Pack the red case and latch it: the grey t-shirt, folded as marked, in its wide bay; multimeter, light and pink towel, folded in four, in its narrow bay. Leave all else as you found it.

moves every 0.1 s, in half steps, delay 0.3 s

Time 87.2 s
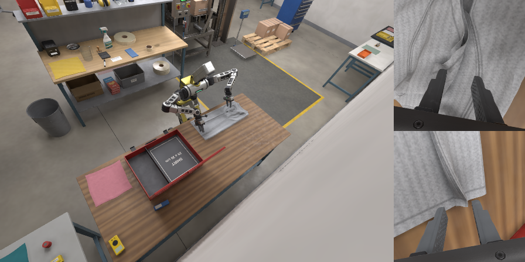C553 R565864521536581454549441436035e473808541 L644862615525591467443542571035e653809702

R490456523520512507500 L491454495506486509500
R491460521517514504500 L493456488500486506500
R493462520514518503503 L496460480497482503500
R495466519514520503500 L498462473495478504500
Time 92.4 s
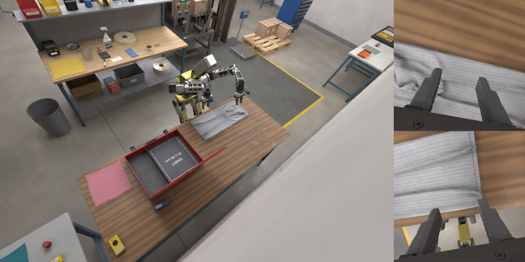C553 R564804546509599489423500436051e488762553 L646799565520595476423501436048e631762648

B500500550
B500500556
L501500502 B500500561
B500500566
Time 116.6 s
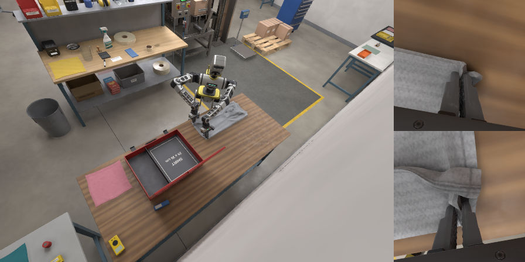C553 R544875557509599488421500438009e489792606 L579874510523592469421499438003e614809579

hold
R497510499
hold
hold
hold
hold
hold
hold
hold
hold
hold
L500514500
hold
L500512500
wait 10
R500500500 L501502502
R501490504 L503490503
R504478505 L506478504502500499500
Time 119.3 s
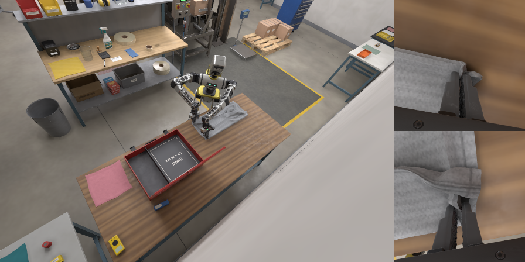C553 R544875557509599488421500438009e489792606 L579874510523592470421499438003e613809579

R507468506 L509468507502500499500
R512466508 L513466510
R515466511502500499500 L515464511
R521462515 L521462515
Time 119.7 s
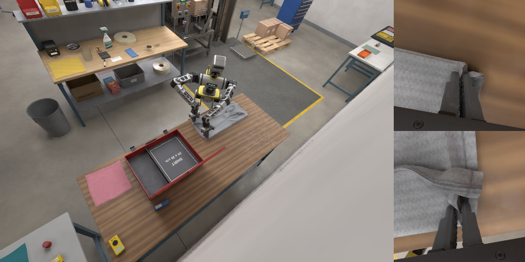C553 R545872558508599489421500438008e489791606 L580872511523593470421500438003e615807578

R527458519 L528460521
R532456526 L532458526
R532458526 L532458526
R521474515 L521474515
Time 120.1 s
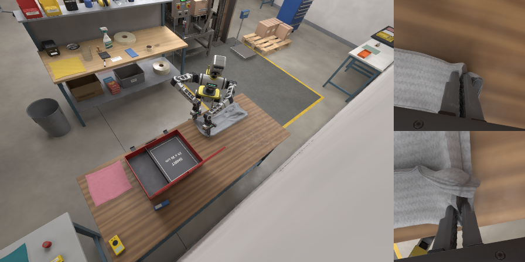C553 R548864560509599489421500438008e489787608 L583864513523593471421500438003e622798577

hold
L500502500
hold
hold
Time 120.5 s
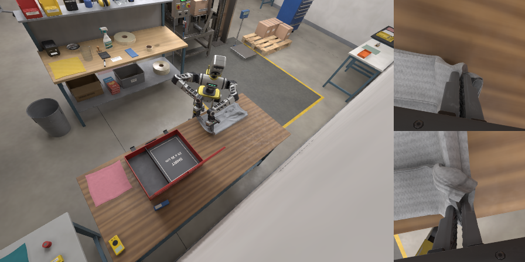C553 R554856565508599489421500438008e491782608 L589856518523593471421500438003e632789578

hold
hold
hold
R517478515 L516476513
R535454529e517466506 L535452527
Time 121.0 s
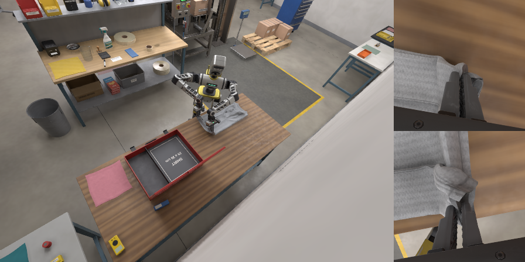C553 R554856565509599490421500438008e491782608 L589856518523593471421501438003e632789578

R544444534 L543442532
R543448532 L541448533
R539454532500500500500 L539452532
R539454532 L538454530
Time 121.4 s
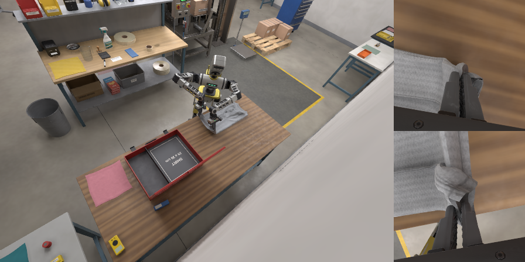C553 R559850569509599489421500438008e493778609 L594849522523593470421500438003e637784579

R541456531 L540456529500500500500
R540460529 L540458529
R538464530 L538462530
R537464528 L537466528
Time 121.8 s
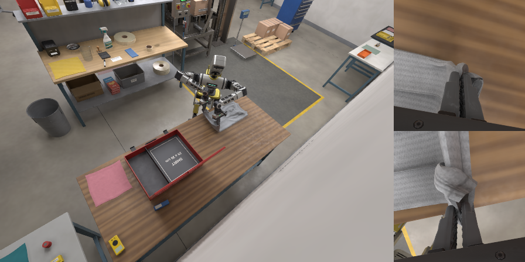C553 R568839576509599489421500438008e498772610 L603838529523593471421500438003e648776583

R537468528 L535470529
R537472528 L535472529
R535472529 L537472528e537482528
R535472529e530476510 L536472526
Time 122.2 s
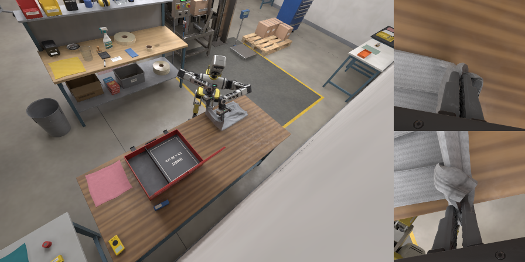C553 R577831583509599489421500438008e503766611 L611830535523593470421500438003e659770588

R535474527 L535474527
R536476526 L535474527
R535478527 L535476527
R535478527 L535478527
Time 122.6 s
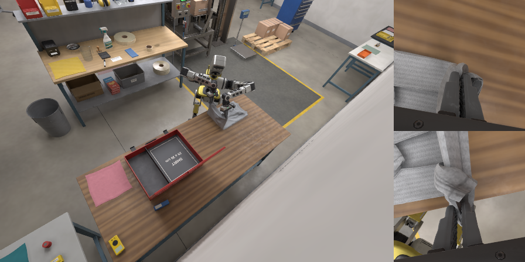C553 R583825588508599489421500438008e510762613 L618825541523593470421500438003e667767594

R534478525 L534480525
R534480525 L534480525
R532484526 L532482526
R532486526 L532486526
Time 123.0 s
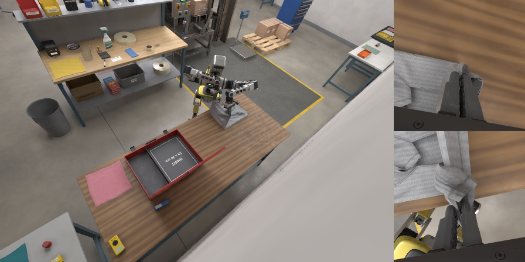C553 R592820595509599489421500438008e516758614 L627819547523593470421500438003e675766599

R532488526 L532488526
R531490522 L531492524
R519494514 L519496514
L506498504
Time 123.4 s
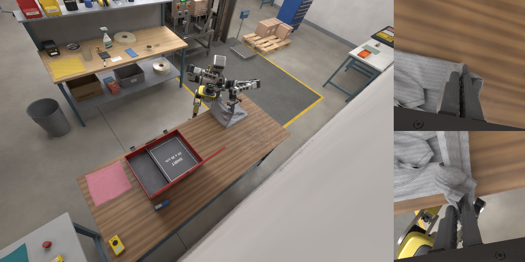C553 R599816601508599489421500438008e523755615 L634815553523593470421500438003e683766605

hold
hold
hold
hold
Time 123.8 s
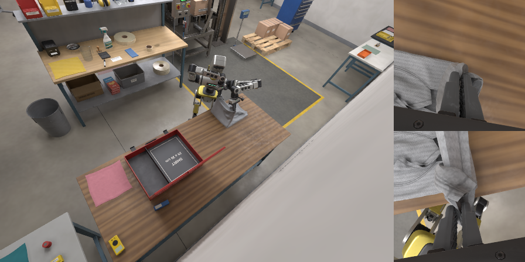C553 R603815603508599489421500438008e527754616 L637814556523593471421500438003e687768608

hold
hold
hold
hold
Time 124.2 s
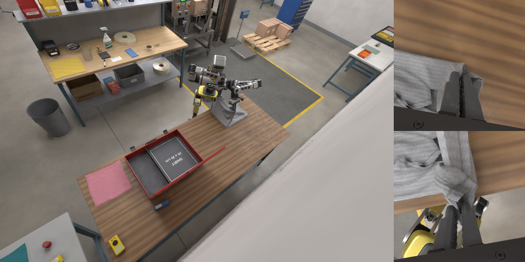C553 R603815603509599489421500438008e526754616 L637814556523593471421500438003e687767608

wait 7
R499500498 L499500498
R500500494 L500500494 B497500500
R500500489 L499500487 B494500500
R499500487 L498500486 B492500500
R497500482 L497500482 B491500500
R495500476 L495500478 B489500500
R494500474 L496500474 B487500500
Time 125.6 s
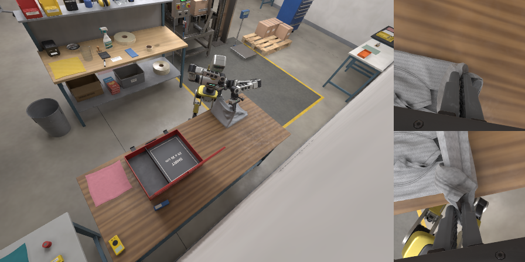C553 R603815603509599489421500438008e527754617 L637814556523593471421500438003e687767608

R496498474 L496498474e485494491 B486500500
R497500471 L495500472e484494491 B485500500
R497500471 L496500469 B485500500
R495500472 L497500471 B485500500
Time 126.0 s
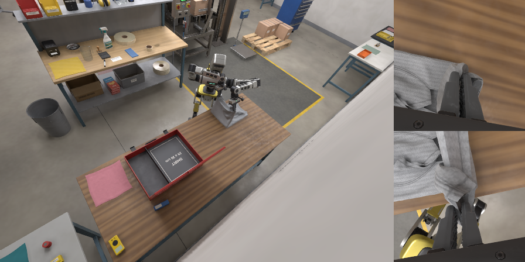C553 R603815603509599489421500438008e527756620 L637814556523593471421500438003e685767611

R495500472 L495498472 B486500500
R496500474 L496500474 B487500500
R497500475 L497500475 B488500500
R498500479 L498500479 B489500500
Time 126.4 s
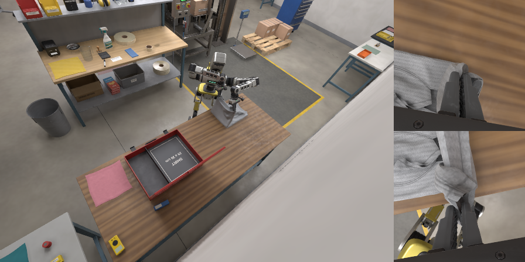C553 R603815603509599489421500438008e527758625 L637814556523593471421500438003e682767615

R498500484 L498500484 B491500500
R497500488 L497500488 B494500500
R499500492 L499500492 B496500500
hold
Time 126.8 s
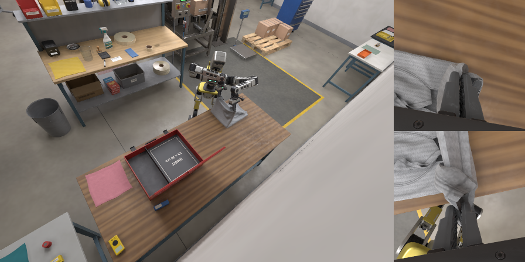C553 R603815603509599489421500438008e528759628 L637814556523593471421500438003e680767618

R497500499 L497500499 B500500501
L497500497 B500500503
R497500497500502500500 L495500498500502500500 B500500505
R497500499 L495500498 B499500506
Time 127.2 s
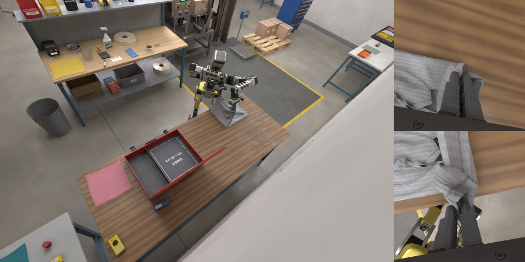C553 R603815603509599489421500438008e529760630 L637814556523593471421500438003e680767619

R495498498500502500500 L491500495500502500500 B499500508
R493498499500502500500 L487500494500502500500 B499500510
R490500497500504500500 L484500493500504500500 B499500512
R488500496500504500500e492492507 L482500492500504500500 B499500513
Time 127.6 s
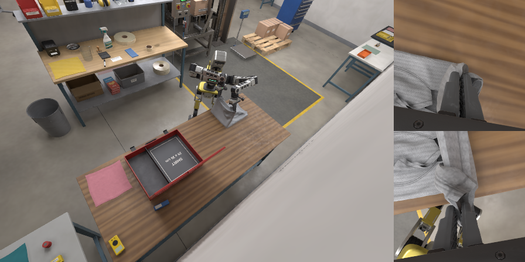C553 R603815603509599489422500438008e529760629 L638814556523593471422500438003e680767619

R486500497500504500500e490492508 L479500491500504500500 B499500515
R485500495500504500500e489498504 L477500490500506500500 B499500516
R483500494500506500500e486500502 L474500489500506500500 B499500517
R481500495500506500500 L471500486500506500500 B498500519
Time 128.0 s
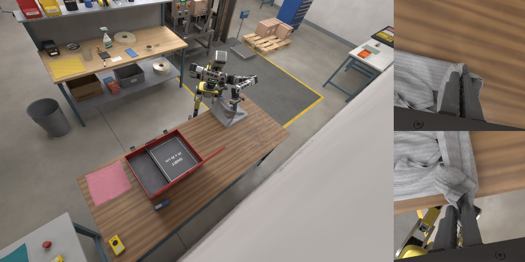C553 R604815603509599489422500437008e530759628 L640814557524593471422500437003e680767621

R481500495500506500500 L468500485500506500500 B498500520
R479500496500508500500 L466500486498506501500 B498500521
R476500494500508500500 L464500484498508501500 B499500522
R475500493500508500500 L463498483500510500500 B499500523
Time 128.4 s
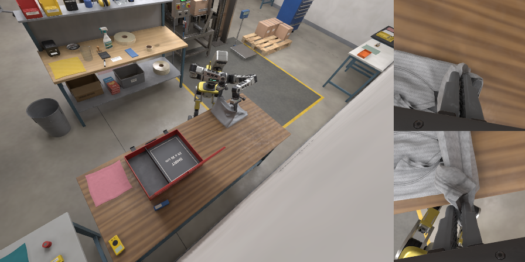C553 R605815603509599489423500436008e530759626 L641814557524593472423501436003e679767624

R475500493500508500500 L461500483500508500500 B498500523
R473500492500510500500 L460500482500508500500 B498500523
R474498493500510500500 L458498482500510500500 B498500524
R473500492501508502500 L458500480500510500500 B498500524
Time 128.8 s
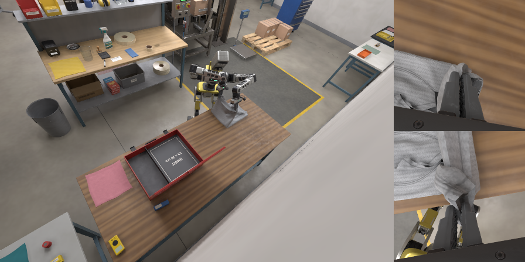C553 R606815604509599489424500436008e530759623 L642814557524593471423500436003e677767627

R471500492501508502500 L458502480498510501500 B498500524
R471500492500510500500 L456500481498508501500 B498500523
R471500492500510500500 L456500481500508500500 B498500523
R473500492500510500500 L458500480500510500500 B498500522
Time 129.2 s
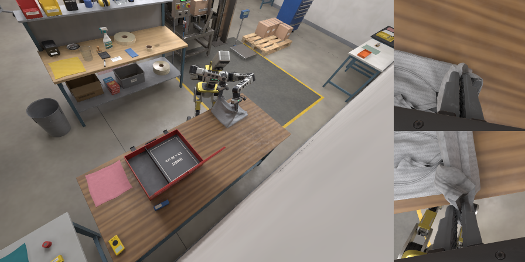C553 R606815604509599490424500435008e530759620 L643814558524593472424500436003e674768629

R474500493500508500500 L460500482500510500500 B499500522
R474500493498508501500 L459500484500508500500 B499500521
R474500493500508500500 L458500482500508500500 B499500520
R474500495500508500500 L461498483500508500500 B498500519
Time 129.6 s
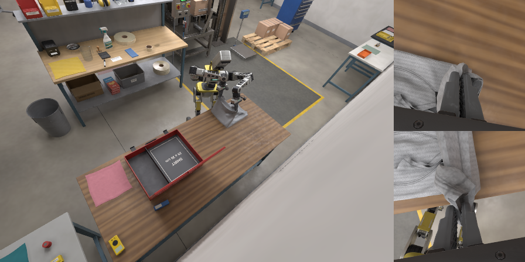C553 R606815604509599490423500436008e529759617 L643814558524593471423500436003e671769632

R476498494500508500500 L464500484498508501500 B498500518
R478498494500508500500 L466500486498508501500 B499500516
R478500494500508500500 L468500485500508500500 B499500515
R481502495501506502500 L469500487500506500500 B499500514
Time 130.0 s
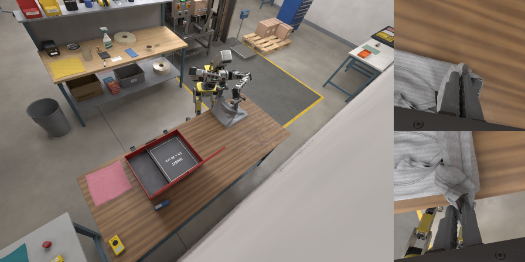C553 R606815604509599489423500436008e529759615 L642814558524593472424500436003e667770634

R481500497501506502500 L472500490500506500500 B499500512
R484500498500506500500e484496509 L477500490500506500500 B499500510
R486500497 L477500490500504500500 B499500508
R488498496500504500500 L480500493500504500500 B500500506
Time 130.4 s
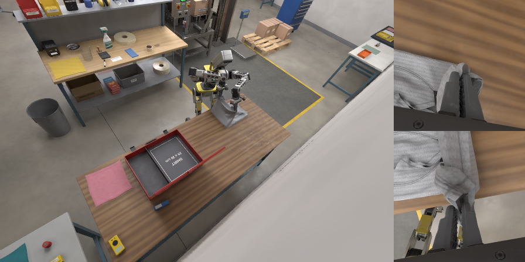C553 R605815604508599489423500436008e528760613 L641814557524593471423500436003e664772635

R490500497500504500500 L484500493 B500500504
R493500499 L489500494500502500500 B500500503
R493500499500502500500 L490500497
R494500500 L493498499499502498500
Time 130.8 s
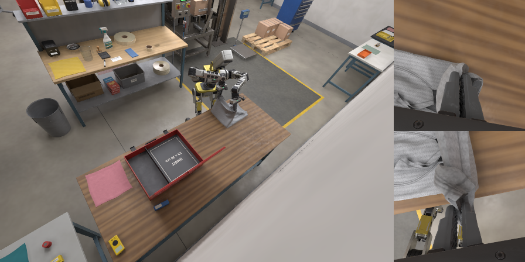C553 R604815603508599489422500437008e527759613 L639814557523593471422500437003e661773635

L495500498
hold
hold
R500500500
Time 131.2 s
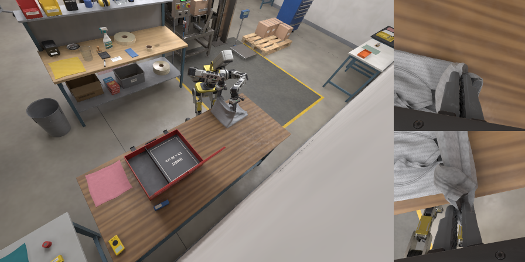C553 R603815603508599489421500438008e526760612 L638814556524593471422501438003e659774635

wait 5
R521508515 L521508515498500501500
R542516528499500503500 L540516529499500503500
R548518534497500503500 L550518534498500505500
R546520533 L548520533
